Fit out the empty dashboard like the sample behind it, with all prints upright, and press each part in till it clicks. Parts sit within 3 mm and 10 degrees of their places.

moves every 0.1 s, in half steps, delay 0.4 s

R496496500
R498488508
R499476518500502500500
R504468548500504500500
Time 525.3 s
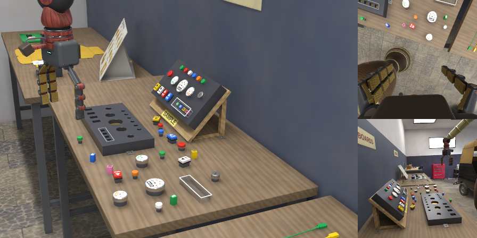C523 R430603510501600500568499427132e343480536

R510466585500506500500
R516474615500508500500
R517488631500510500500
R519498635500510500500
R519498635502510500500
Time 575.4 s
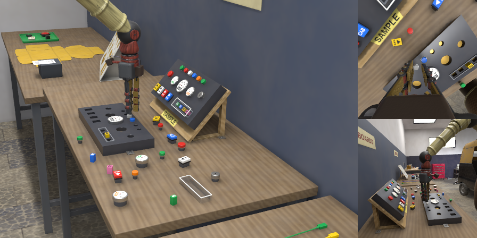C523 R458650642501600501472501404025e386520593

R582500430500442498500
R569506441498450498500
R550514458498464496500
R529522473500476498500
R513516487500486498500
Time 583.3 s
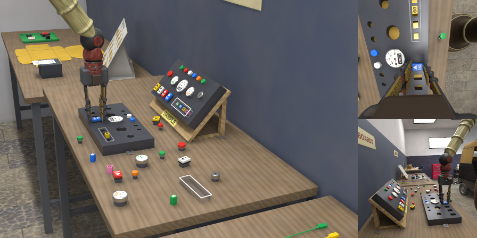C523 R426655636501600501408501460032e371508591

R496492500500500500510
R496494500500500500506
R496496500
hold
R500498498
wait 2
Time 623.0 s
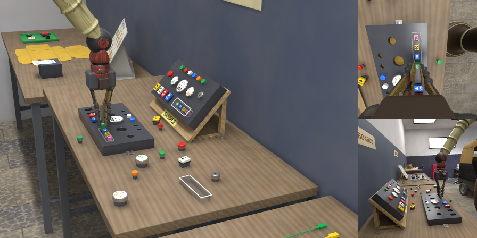C523 R435652616501600500408501460012e374505579

R498502498
hold
hold
R498510498
R498518498
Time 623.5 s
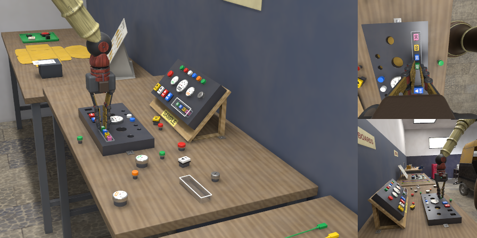C523 R435655616501600500408501460012e375506580

R498524498
R498528498
R500528496
hold
hold
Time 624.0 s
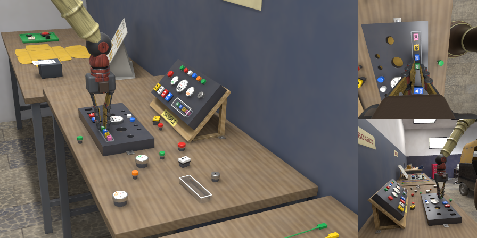C523 R435655616501600500408501460012e376507581

R498512496
R498498496502500500500
R498494496
R498492496
hold
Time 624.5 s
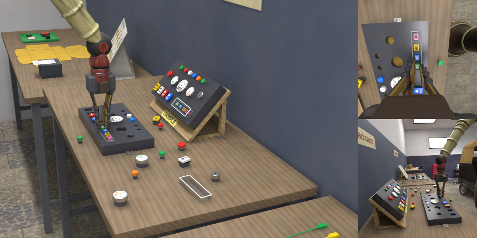C523 R435655616501600500408501460012e376507581

R500490498
hold
hold
R500494498500500500510
R500496498500500500506
hold
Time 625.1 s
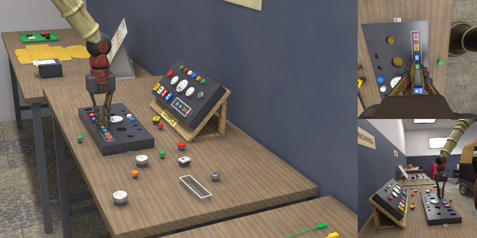C523 R435655616501600501408501460012e375506580

hold
R498498498
hold
hold
hold
hold
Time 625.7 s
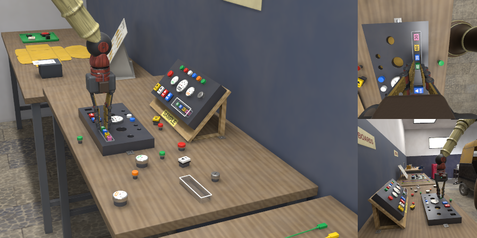C523 R435655616501600501408501460018e375506580

hold
R498486498
R498474496500500500535
R503468482500496500500
R508470464500492500500
R518480431500486500500
R525492401500478500500
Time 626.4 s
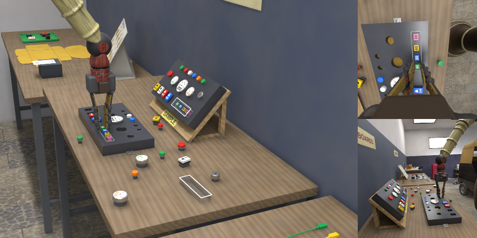C523 R435654616500600501408501460018e375506580

R530498379500474500500
R532498373500472500500
R532498373498472500500
R532498373498472498500
R530498373498472498500
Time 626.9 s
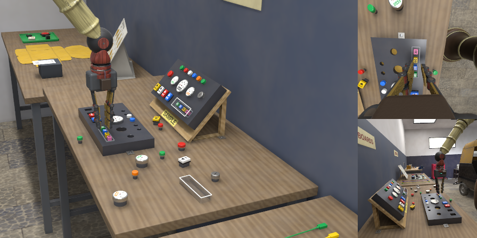C523 R438649602501600501413501450025e374502572

R530498373498472498500
R530496375498472500500
R530498375498472500500
R532498375498472498500
R532500375496472498500
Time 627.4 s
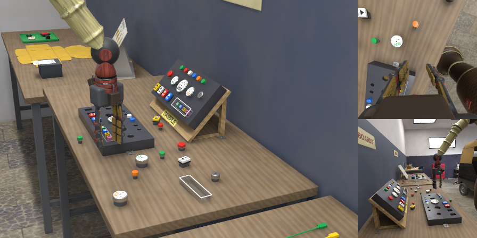C523 R448649568501600502429502430053e378502555

R528508383496474500500
R525520395498478500500
R520524417498482498500
R515520439498486498500
R508510466498492498500
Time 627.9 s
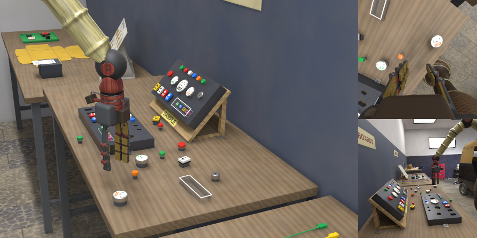C523 R457649534501600501449502414053e384505539

R503500484
hold
R498496500498500500500
hold
hold
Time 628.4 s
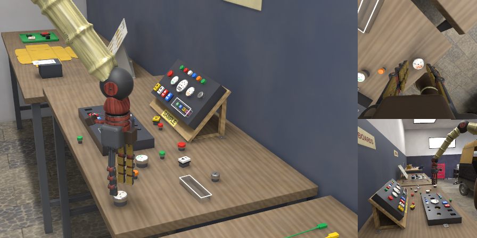C523 R462655514501600501463502407053e389511529

R498506500
R496514502
R496518502
R498516500500500498484
R496512500
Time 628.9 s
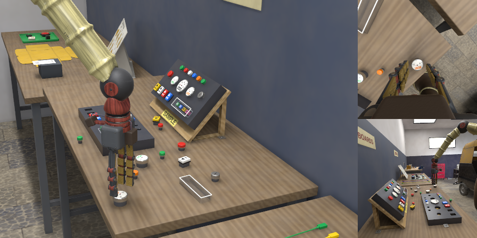C523 R462655514501600500463501407053e389511529

R496506500
hold
hold
R498498500500500500460
hold
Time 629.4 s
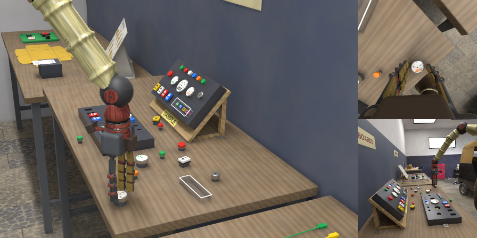C523 R462660514501600500463501407053e391514528

hold
hold
hold
hold
R495486510500498500500
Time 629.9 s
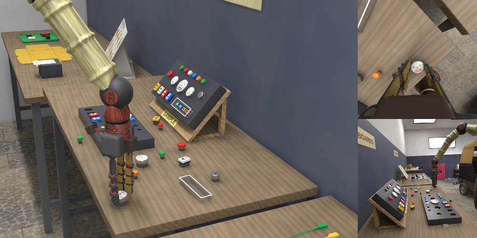C523 R462660514501600500463501407040e392514528

R495472526500494500500
R491444560500490500500
R487428593500486500500
R484438617500482500500
R481464629500478502500
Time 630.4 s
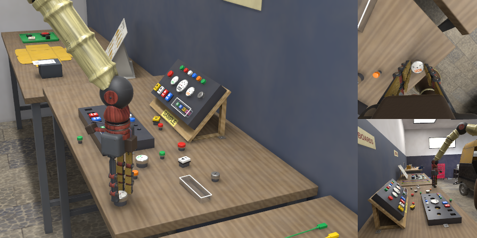C523 R462660514501600500464501407040e391514529

R485484631502478502500
R487494632502478500500
R485498631502478500500
R481496633502478500500
R481496635502478500500
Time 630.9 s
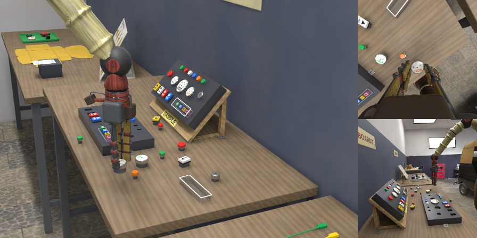C523 R459647539501600499477500403040e384504542

R483496635502478500500
R485498633502478500500
R485498631504478500500
R486502623504480500500
R486504613502482500500
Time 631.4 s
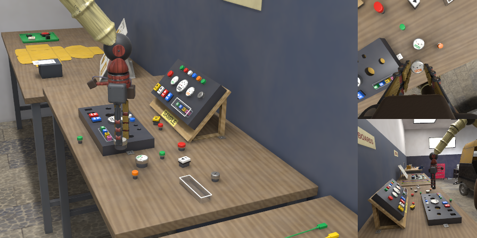C523 R456646575501600499497499400040e381504559

R487510591502486500500
R491510568502490500500
R494508538502494500500
R497500516502496500500
hold
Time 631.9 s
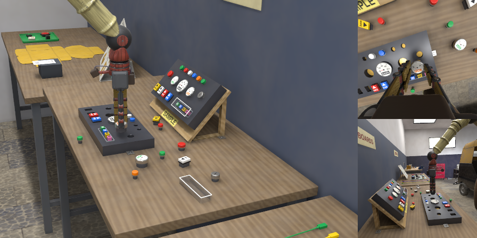C523 R452647609501600500516500401040e381507575

R500496500
hold
R498498500
hold
hold
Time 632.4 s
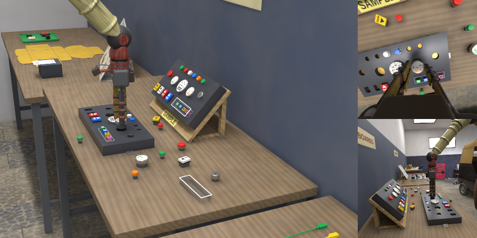C523 R451649619501600501522501402040e381510580

hold
R496496498
hold
hold
hold
R498500500500498500500
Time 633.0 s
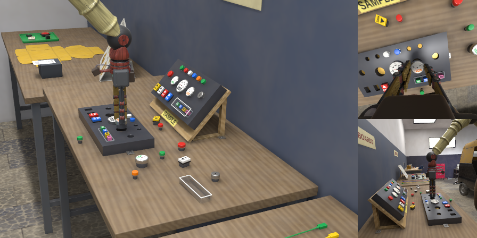C523 R451649619500600501522501402040e382510581

R498504500
R498508498500498498500
R498508498
R496512498
R496516500
R496518498
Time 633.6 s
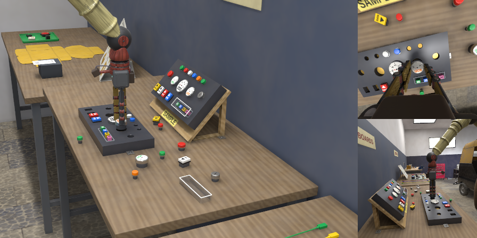C523 R451650619500600501523501403040e382510581

R498514498
R498506498
hold
hold
R498510498
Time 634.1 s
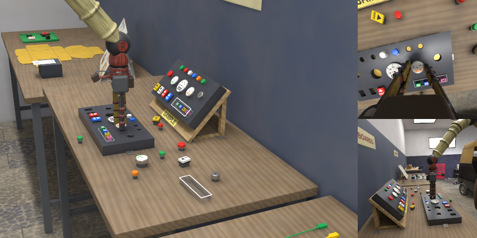C523 R451655619501600501523501403040e383512582

R498518498
R498524498
R498530498
R496532498
hold
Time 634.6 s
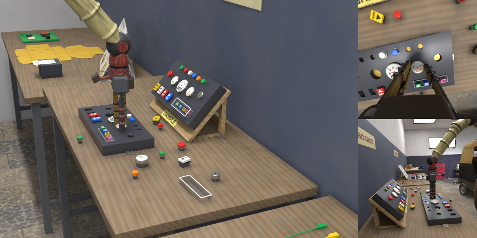C523 R451655619501600501523501403040e384513582

hold
R496514498
R496498498
R496492498
R496490498
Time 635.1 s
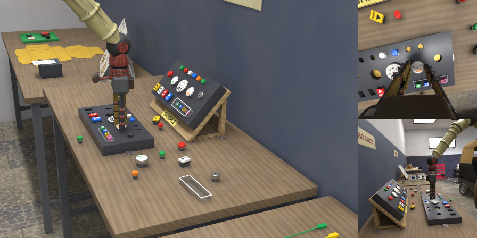C523 R451655619501600501523501403040e385514582

hold
hold
hold
R498494498500500500510
R498496498500500500507
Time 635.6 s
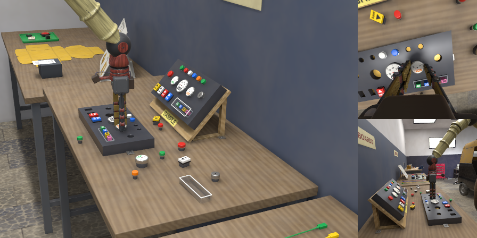C523 R451655619501600501523501403040e383513582

hold
hold
hold
hold
hold
hold
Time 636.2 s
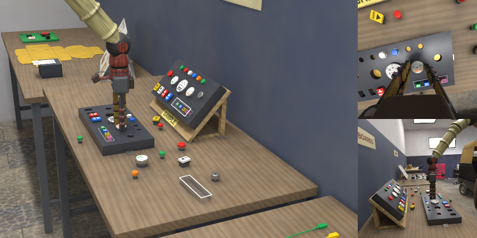C523 R451655619501600501523501403046e383513582

R496488498
R496478498
R500472494
R505474482500502500506
R516482457500508500500
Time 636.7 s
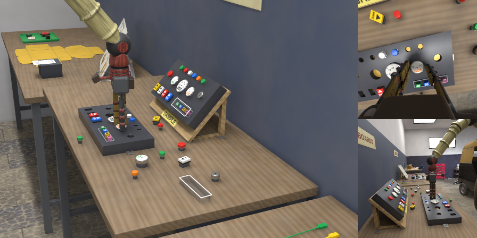C523 R451655619501600501523501403047e384513582

R528492429500514502500
R539498404500520502500
R546498390500522500500
R546498384498522500500
R546500386498522500500
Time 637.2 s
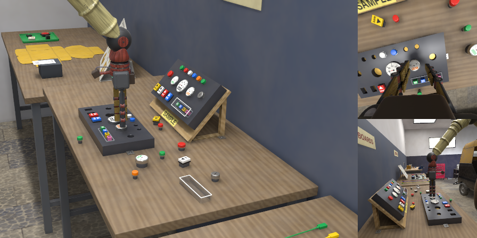C523 R452650615501600501521501402047e382510578

R541508396498522498500
R537514410498520498500
R528518429498514500500
R521514451498510498500
R511506473498506498500
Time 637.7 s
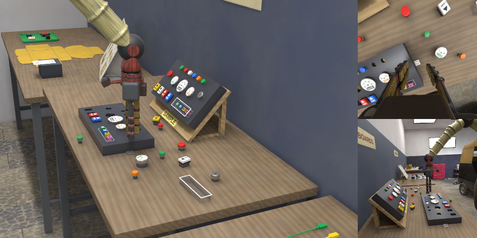C523 R465650586500600501501501400053e389511565

R501500488
R498496496
hold
hold
hold
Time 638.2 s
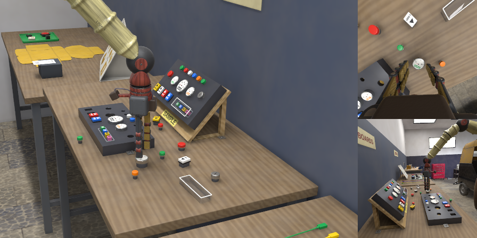C523 R472655569501600501489501401053e394515557

R498504500
R498514500
R498520500
R498518500500500500484
R498512500
R498506500
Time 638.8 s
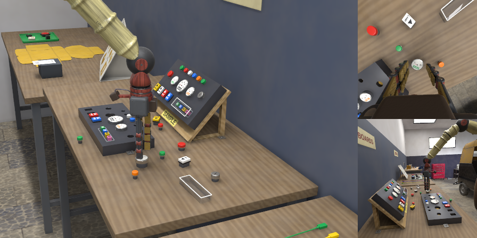C523 R473655568501600500489500401053e395515556

hold
hold
R496496500500500498460
R496496500500500500490
R496496500500500500490
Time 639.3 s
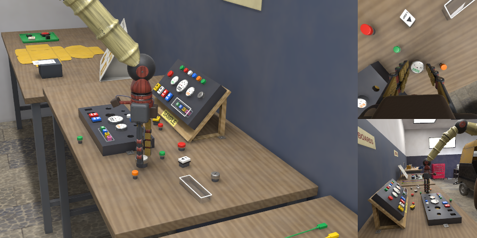C523 R473660568501600500489500401050e397518557

R498496500500500500490
hold
hold
hold
hold
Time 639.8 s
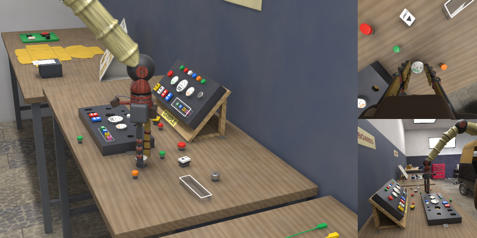C523 R473660568501600500489500401040e397518557

R494486510500498500500
R487470523500492500500
R475444555500480498500
R460426586500470500500
R450430608500464500500
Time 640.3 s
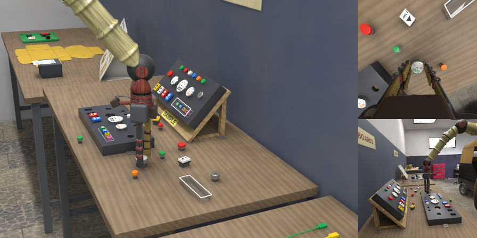C523 R472660569501600500489500401040e397518557

R446452617500460502500
R446478621502458502500
R448492624502456502500
R446498623502456500500
R444496623502456500500
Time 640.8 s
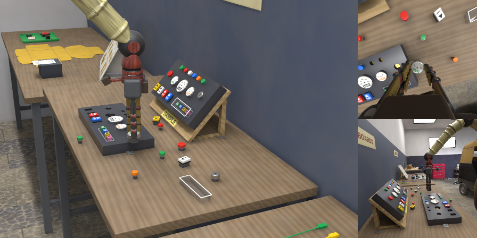C523 R464646589502600500513500401040e387509564

R444496621502458500500
R446498619502458500500
R448506616502460500500
R455514606502462500500
R462520582500470502500
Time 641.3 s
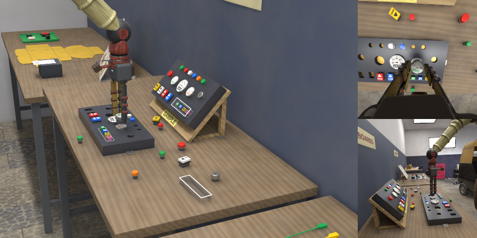C523 R450644622501600500551500414040e379507580

R473518559502478502500
R484512531502488500500
R493502512502494500500
R496498502
hold
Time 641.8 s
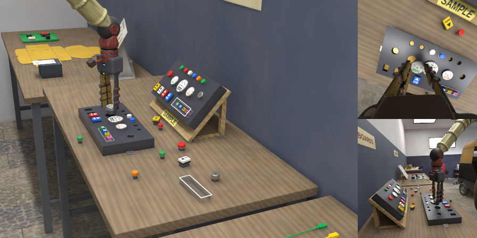C523 R437648649501600500576499435040e375512595

R500498498
hold
hold
hold
R500496496
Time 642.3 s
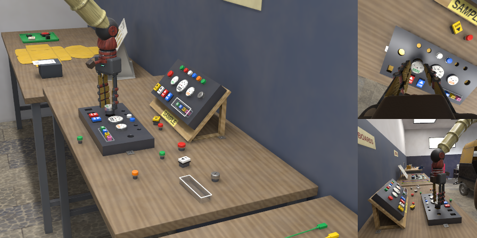C523 R436649652501600501578500438040e375513597

hold
R500496496
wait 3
R500502498
R500506496
R500508496
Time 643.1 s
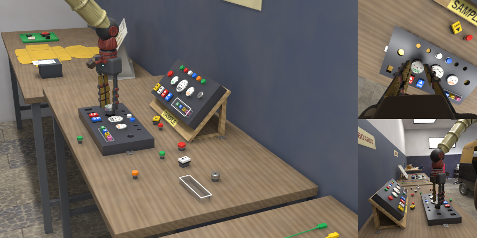C523 R436649652501600501578500438040e375513597

R500508498
R498512498
R498514498
R500518496
R500514496
hold
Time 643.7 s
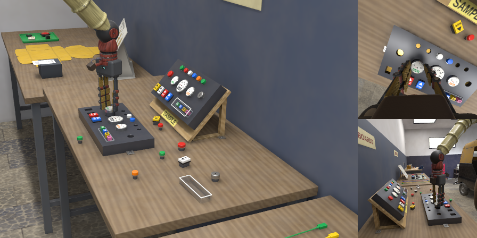C523 R436652652500600501578500438040e376515598

hold
R500510496
R500518496
R500526496
R500532496
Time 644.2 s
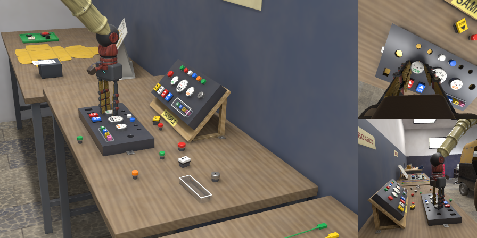C523 R436655652501600501578500438040e377516599

R500532496
Re511512511
hold
hold
R500514494
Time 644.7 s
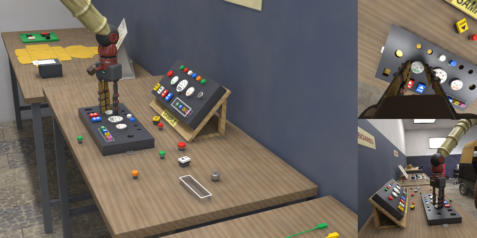C523 R436655652501600501578500438040e377518599

R500498494
R500494494
R500490496
hold
hold
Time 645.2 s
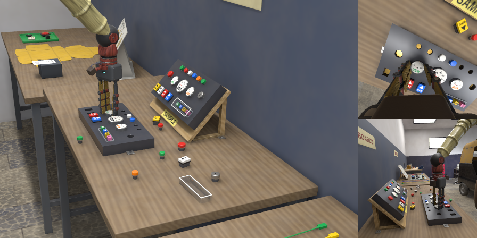C523 R436655652501600501578500438040e378517600

hold
R500494496500500500510
R500496496500500500507
hold
hold
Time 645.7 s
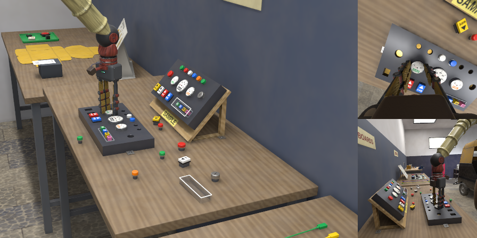C523 R436655652500600501578500438040e377516599

hold
hold
R500496498
hold
hold
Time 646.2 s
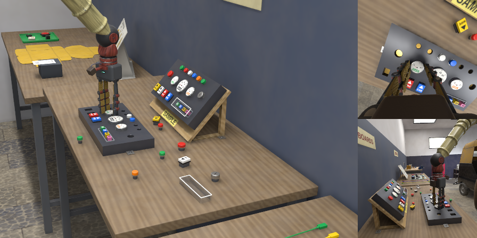C523 R436655652500600501578500438047e377516599

R500486498
R500474494
R509468482
R522470465500500500484
R545482436
R565492411
R573498394
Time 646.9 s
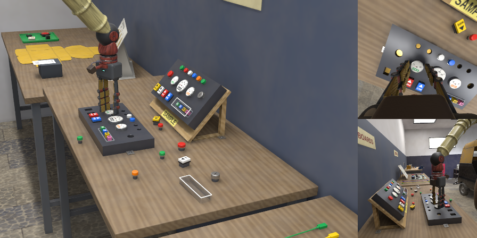C523 R436653652501600501578500438047e376515598

R578498390
R576496390500500498500
R576496390
R576496390
R576498392
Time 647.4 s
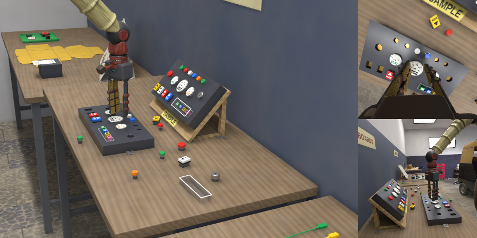C523 R449649634500600501578500438037e382513588

R575498394
R571500397
R563502409
R550508424
R535518450
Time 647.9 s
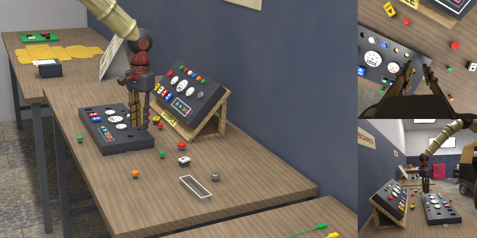C523 R471649605500600502578501438031e392516574

R519526471
R507522488
R500512496
hold
hold
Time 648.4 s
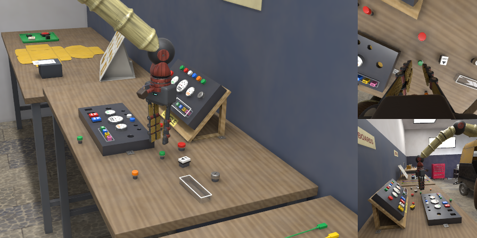C523 R487652582500600501578501438031e402523563

hold
hold
hold
hold
R496496502
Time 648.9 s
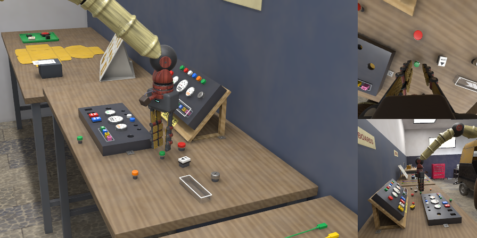C523 R488656581501600501578500438031e404525563

R496496504
hold
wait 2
R496506500
R496514502
R498520502
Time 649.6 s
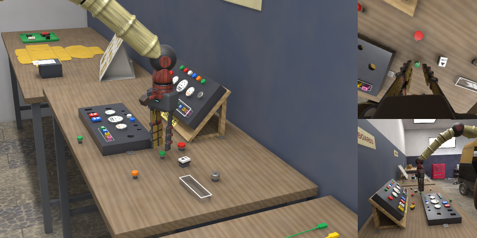C523 R488656581501600501578500438031e404525563

R498516502500500500484
R496512500
R496506500
hold
hold
R496496500500500500473
